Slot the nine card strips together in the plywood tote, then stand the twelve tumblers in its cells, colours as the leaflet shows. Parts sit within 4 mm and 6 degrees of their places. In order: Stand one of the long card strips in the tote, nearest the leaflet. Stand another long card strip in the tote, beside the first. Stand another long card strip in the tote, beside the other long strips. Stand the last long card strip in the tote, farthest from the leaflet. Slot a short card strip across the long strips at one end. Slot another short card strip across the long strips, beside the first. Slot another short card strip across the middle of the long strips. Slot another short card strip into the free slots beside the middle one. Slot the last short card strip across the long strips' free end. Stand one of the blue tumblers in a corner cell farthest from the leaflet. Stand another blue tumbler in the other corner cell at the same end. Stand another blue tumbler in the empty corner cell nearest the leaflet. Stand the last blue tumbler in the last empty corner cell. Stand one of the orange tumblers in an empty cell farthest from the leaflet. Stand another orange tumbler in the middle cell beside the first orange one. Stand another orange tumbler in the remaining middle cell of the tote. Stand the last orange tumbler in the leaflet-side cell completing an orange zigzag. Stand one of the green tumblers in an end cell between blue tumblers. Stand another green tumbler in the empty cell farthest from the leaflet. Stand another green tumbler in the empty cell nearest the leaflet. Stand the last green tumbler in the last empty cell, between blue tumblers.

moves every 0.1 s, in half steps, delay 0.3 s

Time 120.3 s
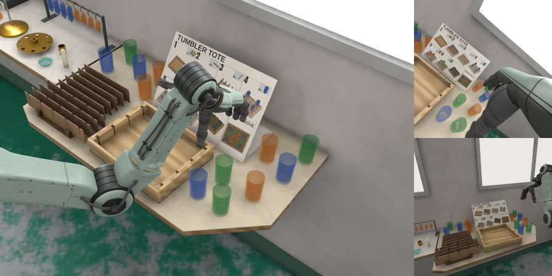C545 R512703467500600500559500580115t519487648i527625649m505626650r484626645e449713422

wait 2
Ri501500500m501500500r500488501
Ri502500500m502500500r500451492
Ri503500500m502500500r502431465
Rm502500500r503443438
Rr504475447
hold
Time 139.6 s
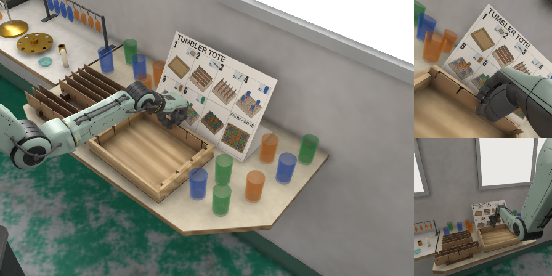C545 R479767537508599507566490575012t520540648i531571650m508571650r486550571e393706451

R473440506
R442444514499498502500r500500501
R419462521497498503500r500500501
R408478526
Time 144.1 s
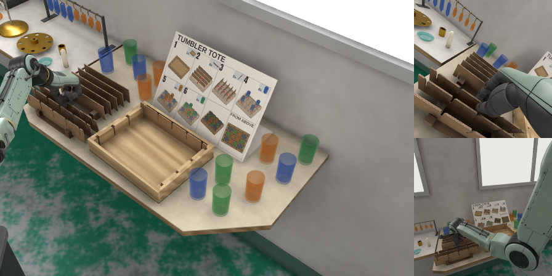C545 R384769562500600500562500578000t519546649i531564651m508565650r487548579e365711449

R500448500r500500497
R500430500m500496498r500500497
R500420500r500501497
R500420500r500501497
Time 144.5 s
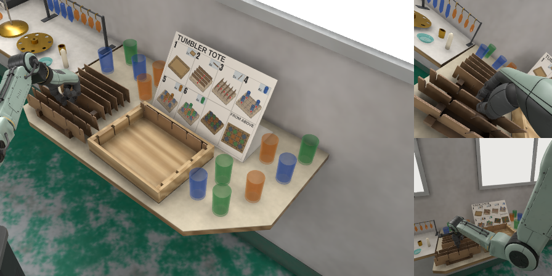C545 R384764562500600500562500578000t519546649i531563650m508564649r487548574e365711450

R500430500
R501446502r500501497
R501470502
R500492500
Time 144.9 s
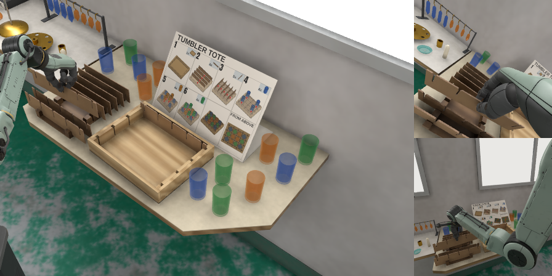C545 R384747562500600500562500578000t519546649i531563650m508565649r487549570e365710452

Rr500502499
hold
R504500499
R528500488500502500500
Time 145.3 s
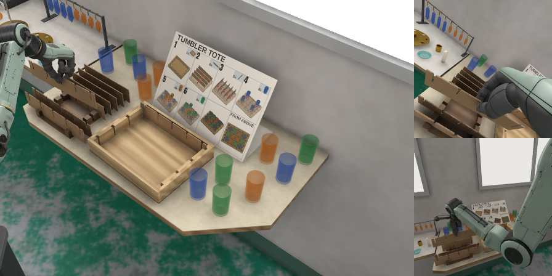C545 R384741562500600500562500578000t519546649i531563650m508565649r487550568e365710453

R558500475
R578500466499504498500
R589498460
R592500457499504498500
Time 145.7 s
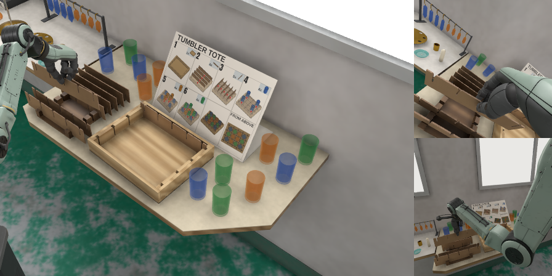C545 R390741559500600500563500578000t519546649i531563650m508565649r487552567e366710451

R591500460499504498500
R591500460499504498500
R592500459499504498500
R592500459499504496500
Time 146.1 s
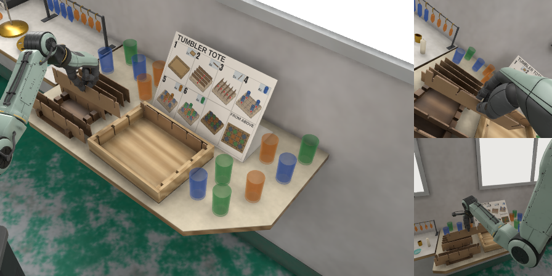C545 R411741550501600500565500576000t519546649i531563650m508565649r487552567e370711446

R591500460499504496500
R591500460499504498500
R592500459499506498500
R592500459
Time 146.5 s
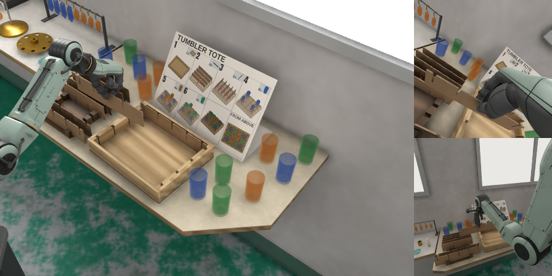C545 R431741541502600499567499574000t519546649i531563650m508565649r487552567e374712444

R591500460499504496500
R591502460499504496500
R587510461499504498500
R567530471501504498500
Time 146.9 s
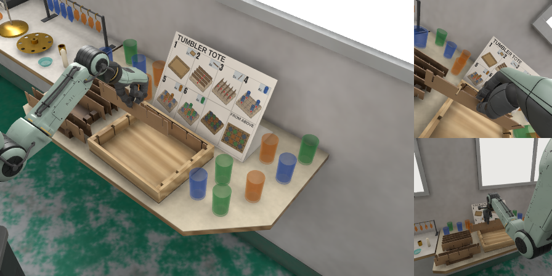C545 R449741533502600499569499572000t519546649i531563650m508565649r487552567e379711444

R541550482
R516552491
R501540498
R498522499
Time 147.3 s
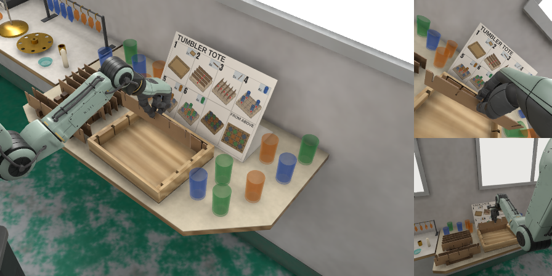C545 R466746525503600499571498570000t519546649i531563650m508565649r487552567e385710445

R498506501499500498500
hold
hold
hold
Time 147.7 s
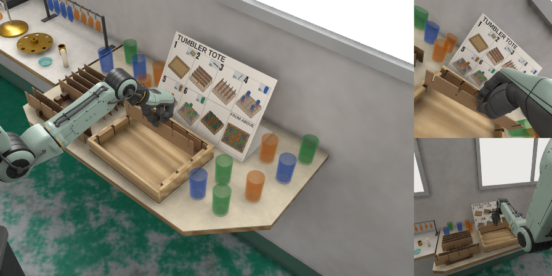C545 R468753524504600499571498570000t519546649i531563650m508565649r487552567e384710444

R498506501
R498514499501502498500
R498516499
R498512501
R499508502
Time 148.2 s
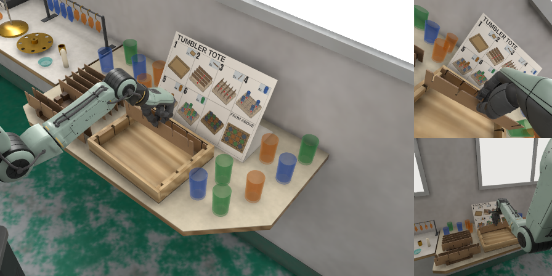C545 R467754525505600499571498570000t519546649i531563650m508565649r487552567e383710443

R497508503
R498510501501500502500
R501514498503500503500
R503522497503500503500
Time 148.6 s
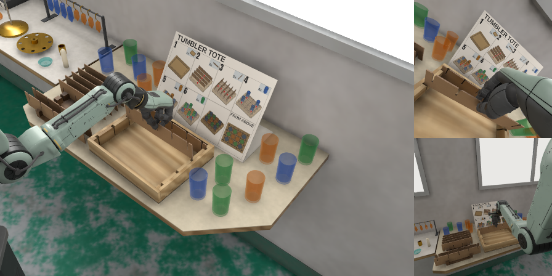C545 R467757525505600499572497570000t519546649i531563650m508565649r487552567e383711443

R503528497503500503500
R502528499
R500528500
R499526498
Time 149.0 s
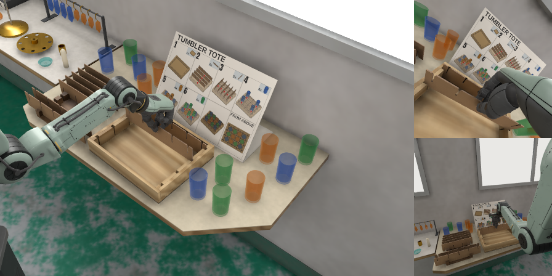C545 R467761524503600501572497570000t519546649i531562650m508565649r487552567e383711442

R499520498
R500510500
hold
hold
